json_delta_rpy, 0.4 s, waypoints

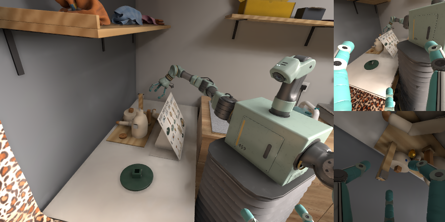R 112 -867 219, 54 -27 -79, 49 87 3, 84, tips 0 -50 147, 43 25 146, -43 25 146. L 353 213 356, -28 -96 -7, -90 23 37, 142, tips 0 82 147, 71 -41 147, -71 -41 147. Base. Camera 670 281 731, -45 -76 -47, -88 47 8

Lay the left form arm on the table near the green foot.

{"right": {"position": {"x": -36.9, "y": 32.9, "z": -83.7}, "rotation": {"roll": 38.1, "pitch": 0.3, "yaw": -28.2}, "thumb": {"thumb_x": 0.0, "thumb_y": -0.2, "thumb_z": 0.0}, "index": {"index_x": 0.4, "index_y": 0.2, "index_z": 0.0}, "middle": {"middle_x": -0.3, "middle_y": 0.2, "middle_z": 0.0}}, "left": {"position": {"x": 0.0, "y": 0.0, "z": 0.1}}}
